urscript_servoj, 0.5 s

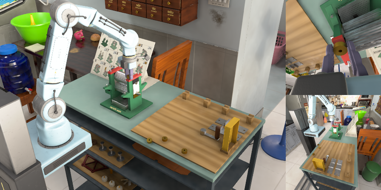R joints 10 14 -8 114 -14 60 157, 454 -124 215, 0 0 -100, 23 97 0, 25. Torso joints 543. Base. Camera -562 -1096 955, 64 57 -52, 65 -76 -3
servoj([0.1814, 0.2488, -0.1440, 1.9975, -0.2410, 1.0517, 2.7420])
rq_move(168)
set_torso([0.543])
set_base([0.000, 0.000, 0.0000])

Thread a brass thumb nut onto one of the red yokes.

servoj([0.1389, 0.2435, -0.1912, 2.0105, -0.2242, 1.0453, 2.9738])
rq_move(254)
set_base([0.000, 0.000, -0.0001])
